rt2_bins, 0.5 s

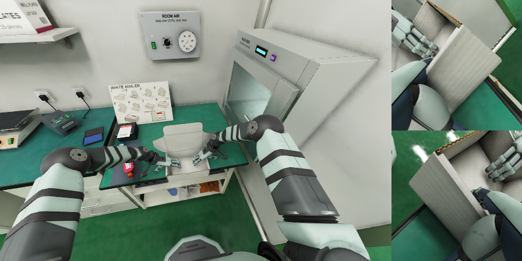R 527 -148 803, 2 -19 -98, -2 98 -19, 81, tips 13 -31 89, 18 110 90, 2 112 90, -10 111 88. L 519 82 797, 2 -1 -100, -2 100 -1, 81, tips 13 31 89, 18 -110 90, 3 -111 90, -11 -111 88. Base. Camera 127 -18 1493, 69 -12 -71, -17 -99 0

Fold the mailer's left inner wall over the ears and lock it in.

0 128 131 134 128 129 127 0 128 128 128 128 128 128 129 127 128 128 128 128 129 124 137 130 129 128 0 128 128 128 128 128 128 128 128 128 128 128 128 128 128 128
